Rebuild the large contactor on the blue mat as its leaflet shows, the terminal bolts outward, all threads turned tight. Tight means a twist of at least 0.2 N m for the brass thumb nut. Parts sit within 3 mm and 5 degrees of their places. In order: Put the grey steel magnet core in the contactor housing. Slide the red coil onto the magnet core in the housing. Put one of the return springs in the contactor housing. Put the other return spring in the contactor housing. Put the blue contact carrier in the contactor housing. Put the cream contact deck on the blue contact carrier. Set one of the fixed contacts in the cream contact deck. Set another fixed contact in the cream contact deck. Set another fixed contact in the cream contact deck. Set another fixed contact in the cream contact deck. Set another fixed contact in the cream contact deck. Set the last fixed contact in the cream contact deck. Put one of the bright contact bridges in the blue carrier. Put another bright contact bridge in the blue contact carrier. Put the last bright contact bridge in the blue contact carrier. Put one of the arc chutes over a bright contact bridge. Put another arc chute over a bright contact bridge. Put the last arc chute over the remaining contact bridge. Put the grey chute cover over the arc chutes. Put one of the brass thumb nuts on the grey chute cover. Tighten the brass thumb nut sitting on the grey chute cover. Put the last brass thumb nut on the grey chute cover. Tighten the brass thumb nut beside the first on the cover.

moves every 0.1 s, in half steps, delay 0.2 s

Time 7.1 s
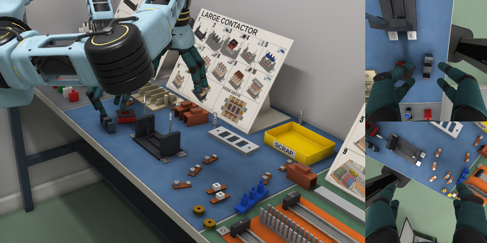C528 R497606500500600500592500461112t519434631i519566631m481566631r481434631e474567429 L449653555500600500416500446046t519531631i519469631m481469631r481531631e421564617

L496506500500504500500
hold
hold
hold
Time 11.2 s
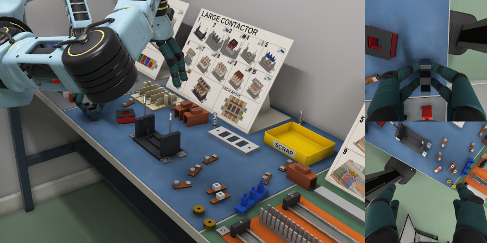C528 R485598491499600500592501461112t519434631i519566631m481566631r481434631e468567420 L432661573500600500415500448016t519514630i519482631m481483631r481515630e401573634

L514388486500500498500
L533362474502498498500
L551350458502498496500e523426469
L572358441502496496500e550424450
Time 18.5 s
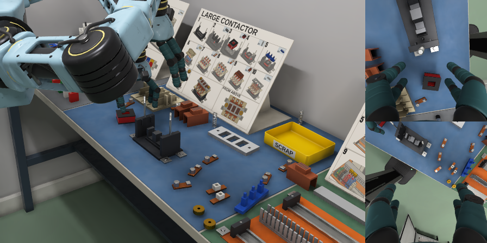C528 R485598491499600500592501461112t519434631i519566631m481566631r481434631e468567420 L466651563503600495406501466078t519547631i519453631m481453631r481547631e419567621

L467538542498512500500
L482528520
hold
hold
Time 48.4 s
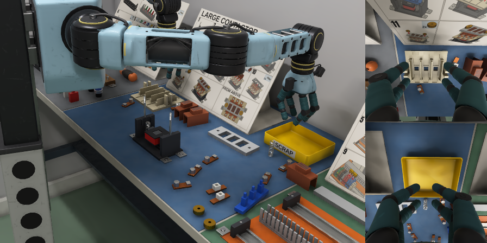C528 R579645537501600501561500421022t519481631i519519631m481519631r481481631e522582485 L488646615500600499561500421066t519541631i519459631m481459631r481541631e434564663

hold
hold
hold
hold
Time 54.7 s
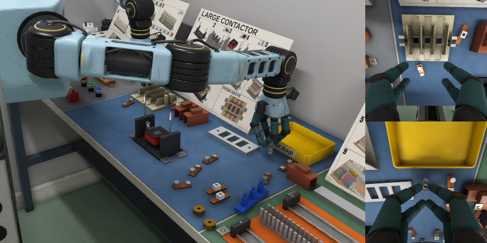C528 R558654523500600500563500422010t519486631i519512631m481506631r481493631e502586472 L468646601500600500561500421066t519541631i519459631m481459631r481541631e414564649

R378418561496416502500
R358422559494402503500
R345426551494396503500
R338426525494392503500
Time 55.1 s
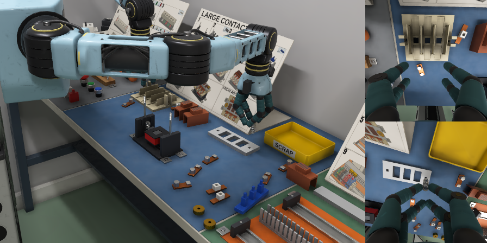C528 R542641531500600498588499452010t519486631i519512631m481506631r481493631e502579467 L468646601500600500561500421066t519541631i519459631m481459631r481541631e414564649

R337426499494390503500
R337432467492390503500e485464445
R340446444492392503500
R353490435492400501500
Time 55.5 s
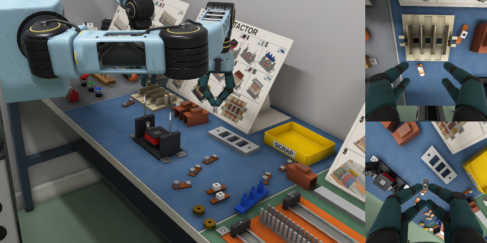C528 R518630534502600496600499508010t519486631i519512631m481506631r481493631e500574461 L468646601500600500561500421066t519541631i519459631m481459631r481541631e415564649

R374540436494414501500
R408582453496438502500
R442600469496460502500
R470590485
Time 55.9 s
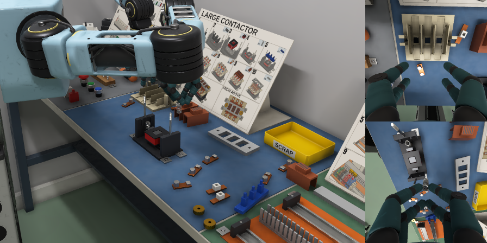C528 R497632524505600494585499553010t519486631i519512631m481506631r481493631e497575451 L468646601500600500561500421066t519541631i519459631m481459631r481541631e415564649

R483570494
R492542497
hold
hold
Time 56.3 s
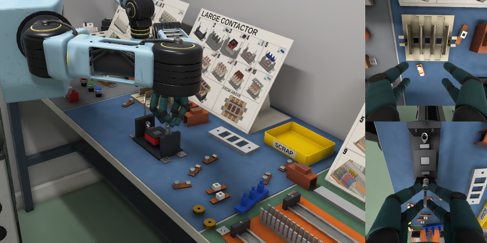C528 R494645523505600493580500560010t519486631i519512631m481506631r481493631e497580451 L468646601500600500561500421066t519541631i519459631m481459631r481541631e415564649

hold
hold
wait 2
R500500500502500502500
R500504500503502506500
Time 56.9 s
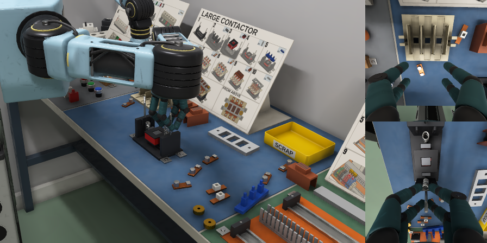C528 R494646522505600493580500560010t519486631i519512631m481506631r481493631e497580451 L468646601500600500561500421066t519541631i519459631m481459631r481541631e415564649

R502506500505502505500
R502510498503502506500
R502512496
R500514496
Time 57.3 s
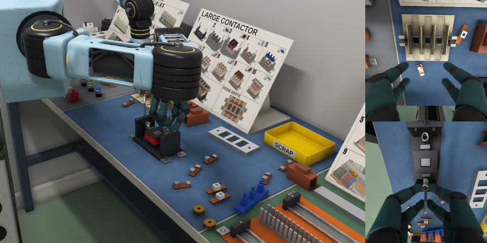C528 R494647523502600495580501560010t519486631i519512631m481506631r481493631e497581450 L468646601500600500561500421066t519541631i519459631m481459631r481541631e415564649

R500512496
R500512498
R500510498
R500510498
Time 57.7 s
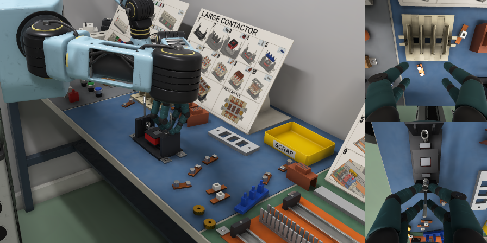C528 R494649522501600495580502560010t519486631i519512631m481506631r481493631e497582449 L468646601500600500561500421066t519541631i519459631m481459631r481541631e415564649

R498510498
R498512498
R498512500
R498514500
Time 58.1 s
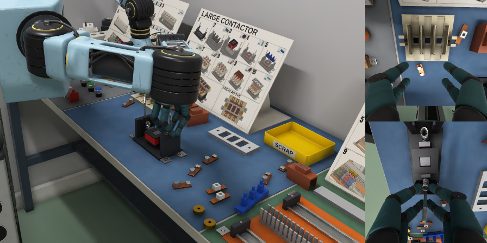C528 R494651522501600495580502560010t519486631i519512631m481506631r481493631e497583449 L468646601500600500561500421066t519541631i519459631m481459631r481541631e415564649

R498514500
R498514498e502498502
R498514498
R500514498
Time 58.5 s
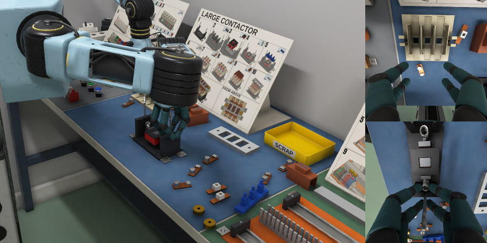C528 R494653522501600495580502560010t519486631i519512631m481506631r481493631e497584450 L468646601500600500561500421066t519541631i519459631m481459631r481541631e415564649

R500514498
R500514498
hold
hold
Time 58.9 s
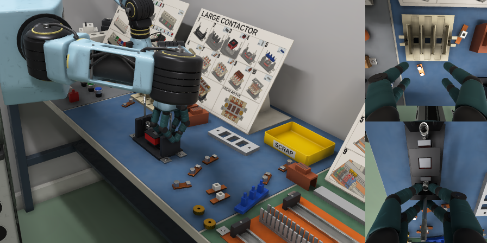C528 R494655522501600495580502560010t519486631i519512631m481506631r481493631e497584450 L468646601500600500561500421066t519541631i519459631m481459631r481541631e414565649

hold
R498502498
hold
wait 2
Ri500496498 L500500500
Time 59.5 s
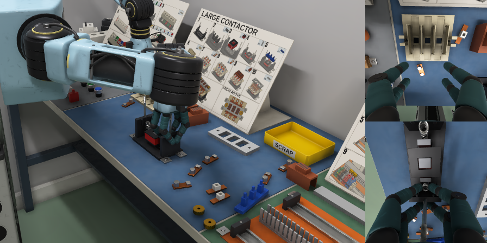C528 R494656522501600495580502560010t519486631i519512631m481506631r481493631e497584450 L468646601500600500561500421066t519541631i519459631m481459631r481541631e414565649

Rt500501499i500498499m500498499r500502499 L513508509
R500498498t500499500i500501500m500501500r500499500 L529516521
Rt500497500i500502500m500503500r500498500 L548528535
R500496498t500496500i500504500m500505500r500496500 L562534543
R500484498t500488500i500512500m500517500r500486500 L557532542
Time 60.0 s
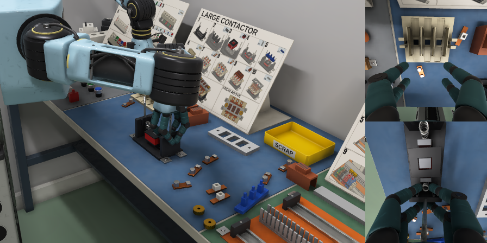C528 R494656522501600495580502560011t519485631i519513631m481506631r481492631e497584450 L471648603500600500561500421066t519541631i519459631m481459631r481541631e416566649

R500468496500502500500t500481500i500520500m500521500r500481500 L546524533
R504438483500508500500t500481499i500521499 L526514519
R512418462502518500500t500493500i500511500r500490500
R529428420502540500500t500503500i500501500
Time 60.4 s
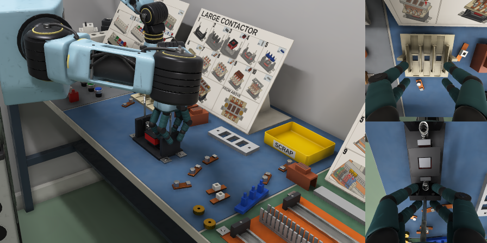C528 R495653522501600495581502559039t519471631i519525631m481522631r481478631e497582449 L480652609500600500561500421066t519541631i519459631m481459631r481541631e420569648

R546456380502564500500
R565490351502582500500i500496500
R582512341502592500500t500502500
R603526351502596500500
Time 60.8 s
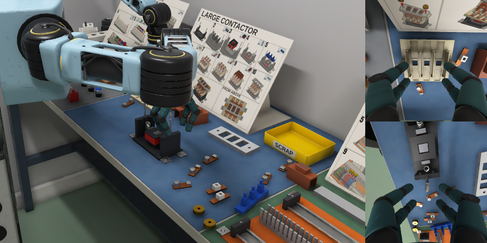C528 R500643510501600496592501540045t519470631i519531631m481529631r481472631e488580434 L481653610500600500561500421066t519541631i519459631m481459631r481541631e420569648

R623530367502598500500
R644532390502598500500
R655530411502596498500e516502512
R651526432500586496500e534500530
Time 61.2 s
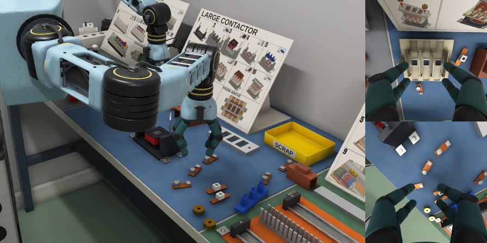C528 R516647488498600499600502490042t519471631i519529631m481529631r481472631e478583423 L481653610500600500561500421066t519541631i519459631m481459631r481541631e420569648

R635522448500574496500e543498539
R606516463499558494500
R576512475500542496500
R545506485
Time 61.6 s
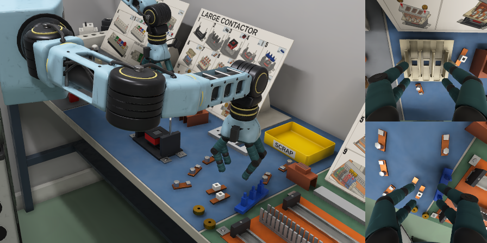C528 R539651477498600500585502448042t519471631i519529631m481529631r481472631e483583428 L481653610500600500561500421066t519541631i519459631m481459631r481541631e420569648

R521504493500512496500
hold
hold
hold
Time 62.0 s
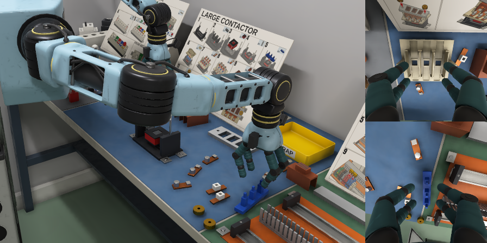C528 R546652475499600501577501436042t519471631i519529631m481529631r481472631e485583430 L481653610500600500561500421066t519541631i519459631m481459631r481541631e420569648

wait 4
L498500502
hold
hold
hold
R496520500t500505500i500496500m500495500r500505500
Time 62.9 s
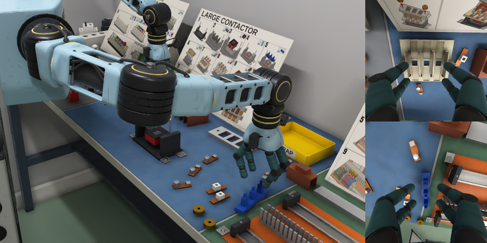C528 R547652475500600501577500436042t519471631i519529631m481529631r481472631e485583430 L481653610500600500561500421066t519541631i519459631m481459631r481541631e420569648

R496540500
R496552500498502500500t500505500i500496500m500495500r500505500
R496548500t500505500i500496500m500495500r500505500
R496532500t500505500i500496500m500495500r500505500
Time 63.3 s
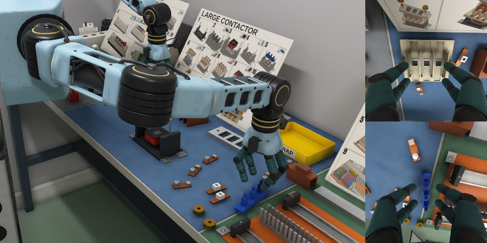C528 R546657475500600500577500436034t519475631i519526631m481525631r481476631e486584431 L481653610500600500561500421066t519541631i519459631m481459631r481541631e420569648

R496516500500500500500t500505500i500496500m500495500r500505500
Rt500505500i500496500m500495500r500505500
Rt500505500i500496500m500495500r500505500
Rt500505500i500496500m500495500r500505500
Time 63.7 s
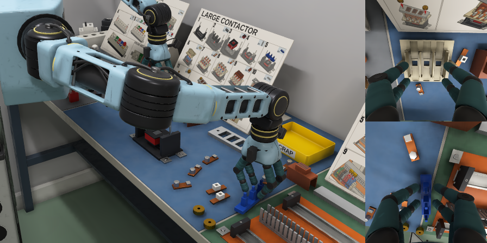C528 R546661475500600500576500435024t519481631i519521631m481519631r481481631e486585431 L481653610500600500561500421066t519541631i519459631m481459631r481541631e420569648

Rt500505500i500496500m500495500r500505500
Rt500505500i500496500m500495500r500505500
Rt500505500i500496500m500495500r500505500
R498498500t500505500i500501500m500497500r500505500
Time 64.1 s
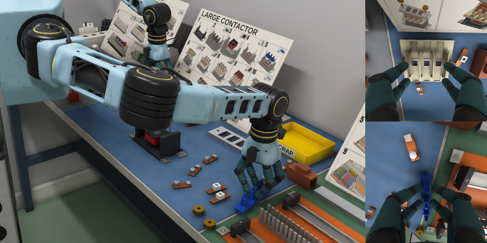C528 R546661475500600500576500435014t519487631i519517631m481514631r481487631e486586431 L481653610500600500561500421066t519541631i519459631m481459631r481541631e420569648

Rt500503500m500500499r500499500
Rt500508496i500486495m500484493r500514494
R498496500t500517490i500472486m500470483r500528483
R498480500t500523485i500463477m500462474r500537474
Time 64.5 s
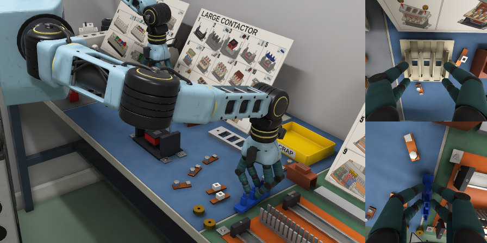C528 R546661475500600500576500435009t519491631i519516631m481513631r481488631e486586432 L481653610500600500561500421066t519541631i519459631m481459631r481541631e420569648

R496458502t500522486i500465478
R491418507500496500500t500521487i500466479r500535475
R482384516500490500500
R464356535502478502500
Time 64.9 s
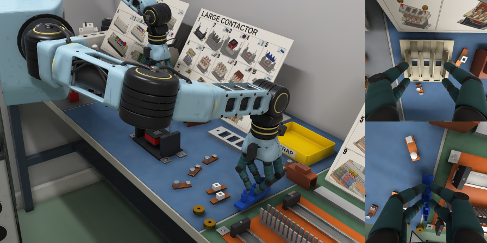C528 R546656475500600500577500436005t519493630i519514630m481512631r481490630e485584431 L481653610500600500561500421066t519541631i519459631m481459631r481541631e420569648

R446346553502468502500
R426354573502456504500e500458504
R410366589501446506500
R395384601501438506500
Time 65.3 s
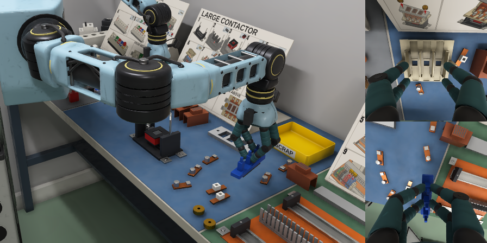C528 R540634482499600501585501447005t519493630i519514630m481512631r481490630e484579429 L481653610500600500561500421066t519541631i519459631m481459631r481541631e420569648

R386396610501432508500
R383404615501428508500
R381408617501428508500
R377414619501426508500
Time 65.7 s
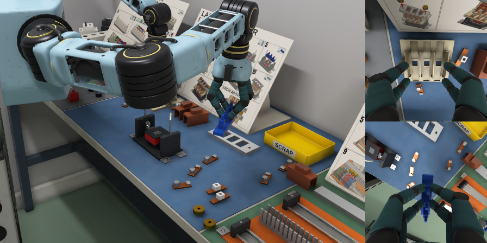C528 R523617498496600501598504479005t519493630i519514630m481512631r481490630e486573433 L481653610500600500561500421066t519541631i519459631m481459631r481541631e420569648

R373426622499424508500e543452588
R370450624499422510500e542454602
R370480626497422508500
R379530617499428508500
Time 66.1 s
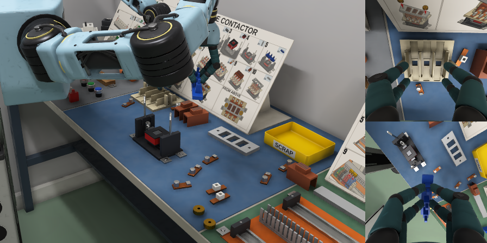C528 R505605517493600498598507519005t519493630i519514630m481512631r481490630e493566445 L481653610500600500561500421066t519541631i519459631m481459631r481541631e420569648

R391578604499436508500
R417624578499450506500
R438650556501464506500e524554568
R460654533500478504500
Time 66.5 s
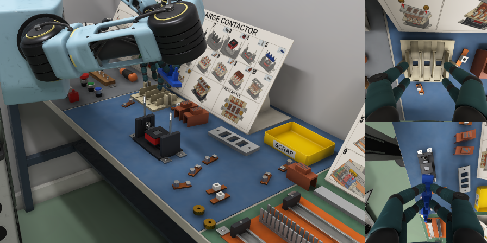C528 R488614534491599493585511551005t519493630i519514630m481512631r481490630e499567462 L481653610500600500561500421066t519541631i519459631m481459631r481541631e420569648

R474642517502488502500
R485612508
R490582503502496500500t500520488i500466478
R494550501
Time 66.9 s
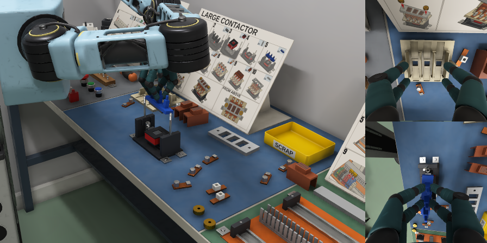C528 R483636538490599492580513559005t519493630i519514630m481512631r481490630e501575467 L481653610500600500561500421066t519541631i519459631m481459631r481541631e420569648

hold
hold
hold
hold
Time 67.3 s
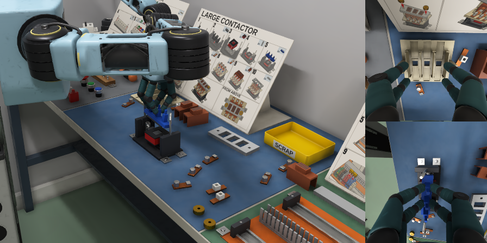C528 R483642539490599492579512560005t519492630i519514630m481512631r481490630e502578468 L481653610500600500561500421066t519541631i519459631m481459631r481541631e420569648

hold
R498500498500496500500
R494502497502490498500
R493504495502488496500
R494508497
R496510496
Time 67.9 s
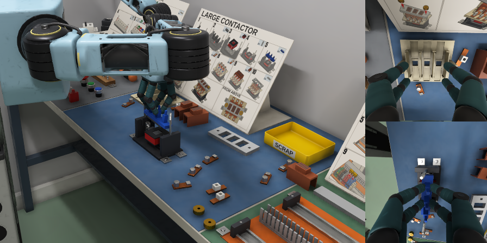C528 R483643539491599492577512562005t519492630i519514630m481512631r481490630e502579468 L481653610500600500561500421066t519541631i519459631m481459631r481541631e420569648

R498510498
R498508498
R500506500
R500504500502500498500
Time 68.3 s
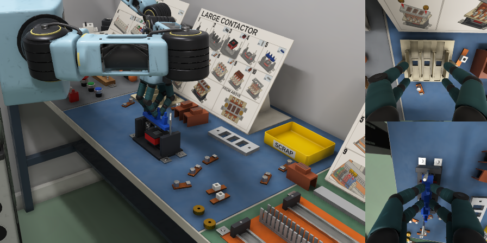C528 R482644538492599493576511564005t519492630i519514630m481512631r481490630e502579468 L481653610500600500561500421066t519541631i519459631m481459631r481541631e420569648

R498506496505500491500 L498498498
R493508495510500485500
R491508493514500482500
R491508493
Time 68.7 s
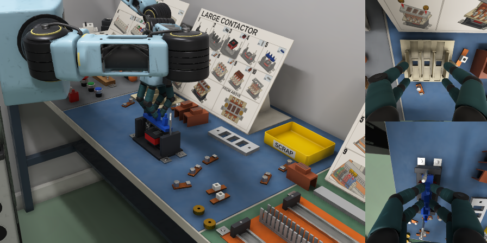C528 R482645538495600494576508565005t519492630i519514630m481512631r481490630e502579467 L481653610500600500561500421066t519541631i519459631m481459631r481541631e420569648

R493510495507500491500t499520489m500463474
R496510496
R498512498
R498510500
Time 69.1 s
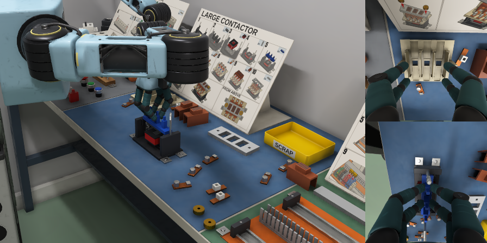C528 R482647538502600499576499565005t519492630i519514630m481512631r481490630e501580466 L481653610500600500561500421066t519541631i519459631m481459631r481541631e420569648

R498510498
hold
hold
hold
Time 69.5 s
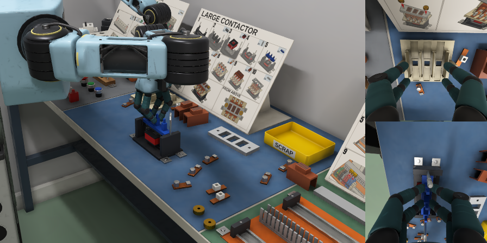C528 R482649538502600499576499565005t518492630i519514630m481512631r481490630e501580466 L481653610500600500561500421066t519541631i519459631m481459631r481541631e420569648

hold
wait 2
R500502498
hold
hold
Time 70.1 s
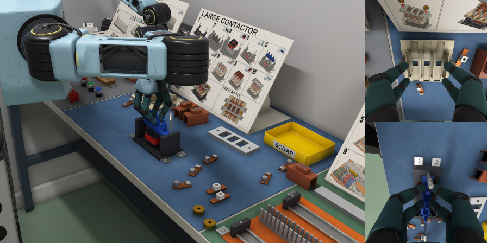C528 R482649538502600499576499565005t518492630i519514630m481512631r481490630e501580466 L481653610500600500561500421066t519541631i519459631m481459631r481541631e420569648

R498498498
hold
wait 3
R498500498t500511495i500480490m500477488r500522488 L498512498t500495500i500505500m500505500r500495500
Rt500501499i500498499m500498499r500502499 L500526496
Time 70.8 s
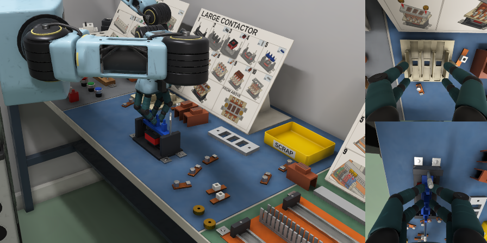C528 R482649538502600499576499565005t518492630i519514630m481512631r481490630e501580466 L481653610500600500561500421066t519541631i519459631m481459631r481541631e420569648

R500502500t500498500i500502500m500502500r500498500 L500542496500502500500t500495500i500505500m500505500r500495500e514524498
R500500500t500496500i500504500m500504500r500496500 L500550498t500495500i500505500m500505500r500495500e512534501
R500488500t500492500i500506500m500506500r500493500 L498546498t500495500i500505500m500505500r500495500e510534501
R500468498t500491501i500508501m500506500r500493500 L498534498t500495500i500505500m500505500r500495500e510526499
